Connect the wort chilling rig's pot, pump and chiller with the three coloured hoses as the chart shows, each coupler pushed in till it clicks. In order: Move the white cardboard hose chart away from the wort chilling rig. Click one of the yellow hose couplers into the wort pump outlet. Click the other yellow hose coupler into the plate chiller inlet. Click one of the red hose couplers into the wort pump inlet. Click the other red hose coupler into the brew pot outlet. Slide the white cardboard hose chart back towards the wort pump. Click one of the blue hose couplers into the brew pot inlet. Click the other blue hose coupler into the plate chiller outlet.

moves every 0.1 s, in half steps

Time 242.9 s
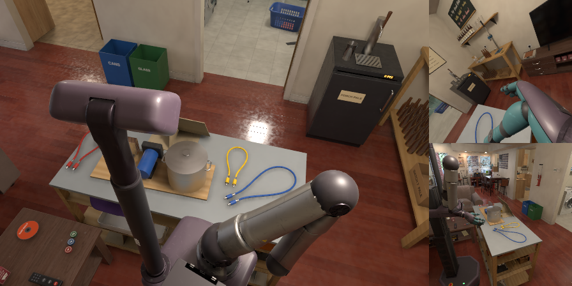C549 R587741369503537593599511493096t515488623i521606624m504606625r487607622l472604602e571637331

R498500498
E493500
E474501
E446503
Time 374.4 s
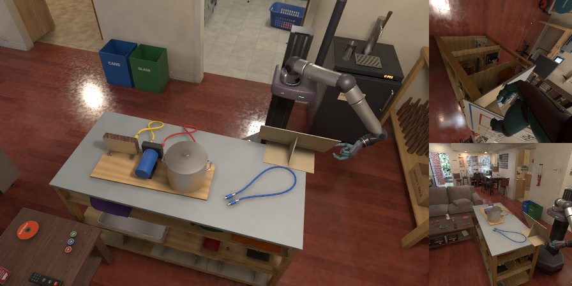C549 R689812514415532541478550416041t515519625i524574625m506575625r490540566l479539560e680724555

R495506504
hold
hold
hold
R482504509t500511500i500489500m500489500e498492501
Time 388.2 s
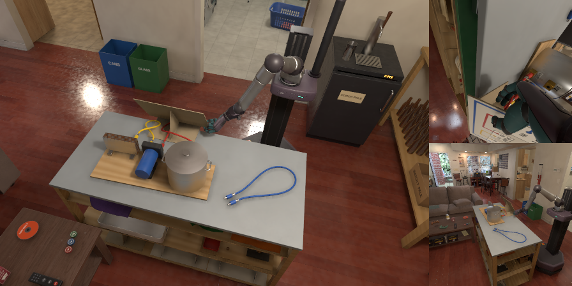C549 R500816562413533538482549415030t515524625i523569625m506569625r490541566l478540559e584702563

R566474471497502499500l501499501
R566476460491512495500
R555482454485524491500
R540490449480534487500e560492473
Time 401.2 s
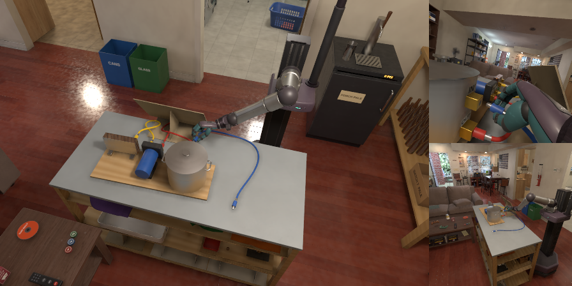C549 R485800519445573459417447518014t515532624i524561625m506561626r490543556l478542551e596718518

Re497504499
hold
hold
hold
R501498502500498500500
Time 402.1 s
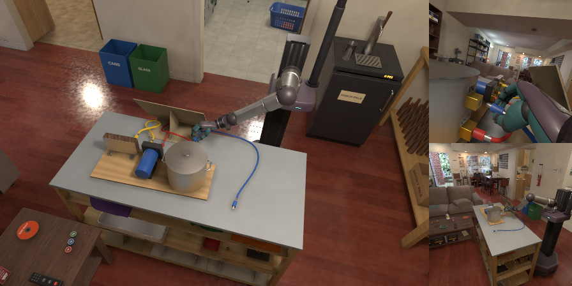C549 R485800519445573459417446515015t515531624i523561625m506560626r490543556l478542551e595718518

R500496496508486505500
R500498496511486506500
R500496496508488505500
R500496496508490503500
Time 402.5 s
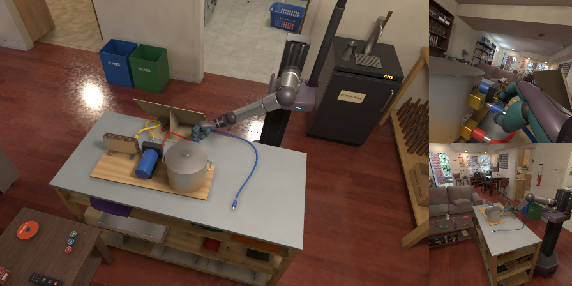C549 R485800518446573459418443506015t515531624i523561625m506560626r490543556l478542551e595719518

hold
R500498500503496501500
hold
hold
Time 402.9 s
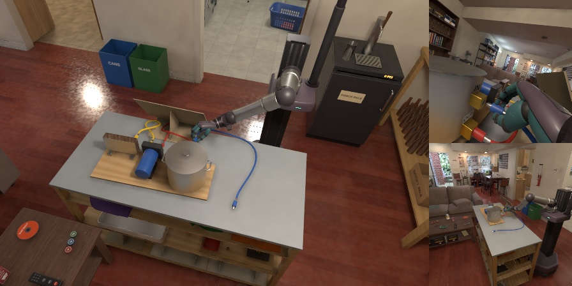C549 R485800517447574459418442502015t515531624i523561625m506560626r490543556l478542551e594719518

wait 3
R501498504
Rt500519494
hold
hold
R501498497498500501500
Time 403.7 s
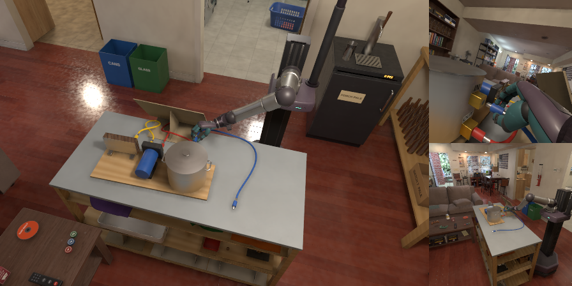C549 R485800517447574459418442502015t515531624i523561625m506560626r490543556l478542551e594719518

R499500492497500503500
R498500488
R498500488
R498498488
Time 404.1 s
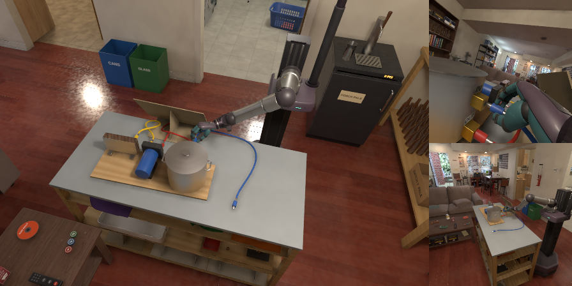C549 R485800515446573458419441503015t515531624i523561625m506560626r490543556l478542551e594720518

R500498489
R501498491
Rt501522492i499490496
Rt501525491i498489496m499487494
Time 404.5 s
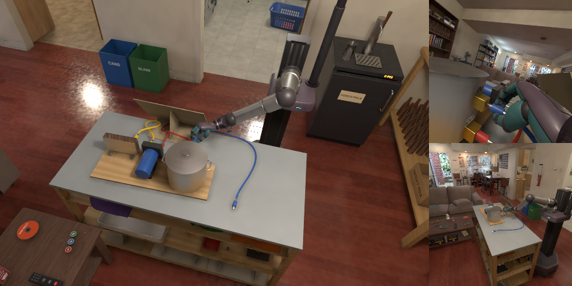C549 R484800514446573458419441503015t514531624i523561625m506560625r490543556l478542551e595720517

Rt502528489i498488495m499486493
Rt503529488i498487495
Rm500485492
R500498500
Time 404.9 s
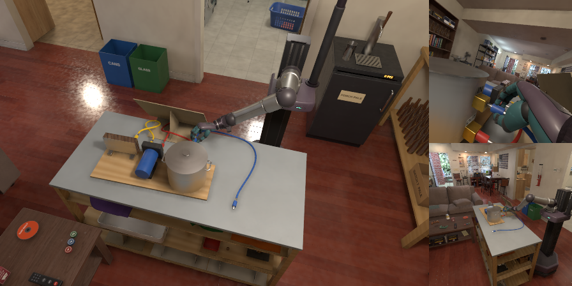C549 R484800514445573458419441503014t513531624i523560624m505560625r490543556l478542551e595720517

R502500506e498502501
R502500512e498502501
R504498516e498502501
R503498518e496500501
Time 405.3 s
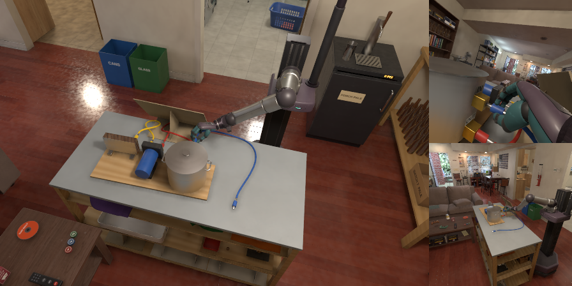C549 R485800515446573458419441503014t514531624i524560624m506560625r490543556l478542551e595721517

Rt503526490i498489496m499487494e498500501
Rt502523492i498491497m499488495
Rt502522492m500489495
hold
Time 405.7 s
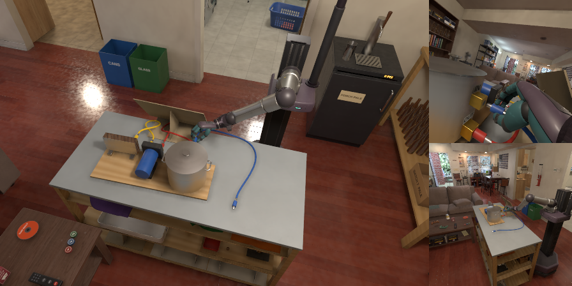C549 R485800517446573458419441503014t514531624i523561625m506560625r490543556l478542551e595721518

hold
Rt501520493i499491497m499489495
hold
hold
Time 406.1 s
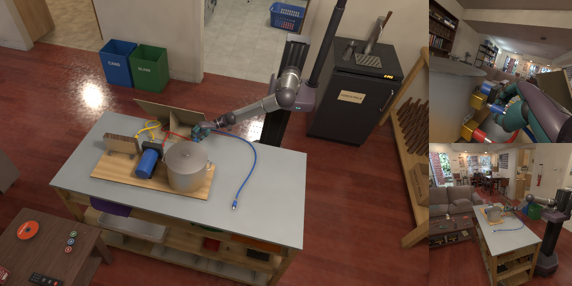C549 R485800517446573458419441503014t514531624i523561625m506561625r490543556l478542551e595721518

R500496500499500498500t502521493
R500494496497502499500
R499494492
R498496490
